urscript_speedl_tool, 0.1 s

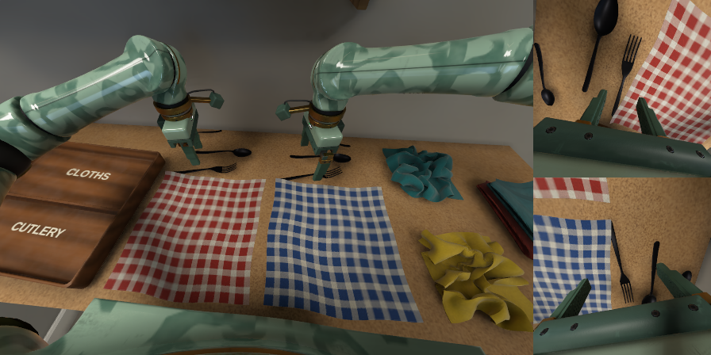R 116 349 312, -1 100 0, -14 -1 99, 110. L -187 347 329, 0 100 0, 11 0 -99, 50. Base. Head 6 54. Camera 1250, 0 81 58, 100 0 0

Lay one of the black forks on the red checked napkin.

speedl(in_tool([-0.010, -0.004, 0.058, 0.00, 0.00, 0.00]), a=5) # right
rq_move(44) # right
speedl(in_tool([0.005, -0.001, 0.063, 0.04, 0.00, 0.00]), a=5) # left
rq_move(153) # left
set_base([0.000, 0.000, 0.00])
set_head([0.00, 0.00])
